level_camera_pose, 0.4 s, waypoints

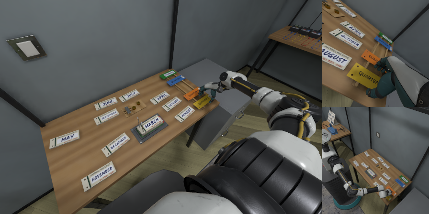R 307 604 583, -6 100 -5, -62 0 78, 67, tips 15 6 125, 21 89 125, 4 88 126, -12 89 122, -28 91 109. Base. Head -34 49. Camera 659, 2 77 64, 100 -3 0
R577651396494600495438500578067t500500500i500500500m500500500r500500500l500500500 B500500500 E500500

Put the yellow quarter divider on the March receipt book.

R577654396495600495438500578068t500499500
